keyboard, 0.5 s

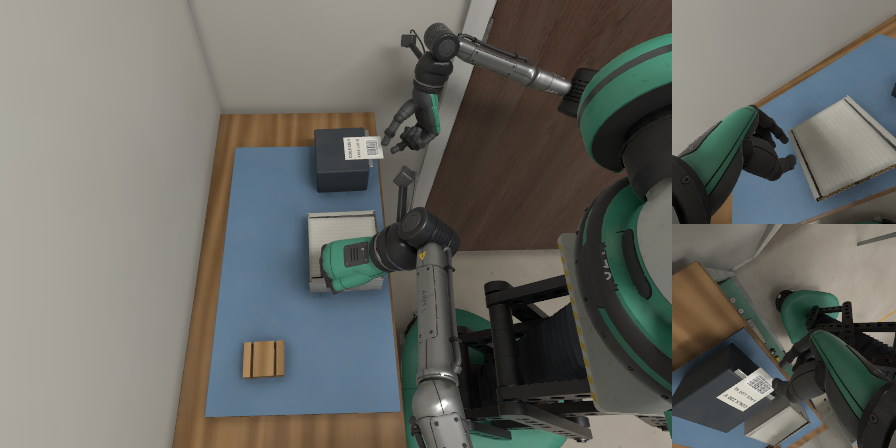R 125 709 605, -67 58 -46, 63 77 4, 8, tips 15 30 125, 15 63 125, 7 43 74, -10 40 66, -22 39 60. L 19 685 307, -1 99 14, 100 0 4, 10, tips 15 -29 124, 15 -65 126, 6 -43 74, -10 -40 66, -22 -39 60. Base. Camera 799, 1 87 50, 100 -1 0

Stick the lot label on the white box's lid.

R> a25 f1 s3 x1 L> x1
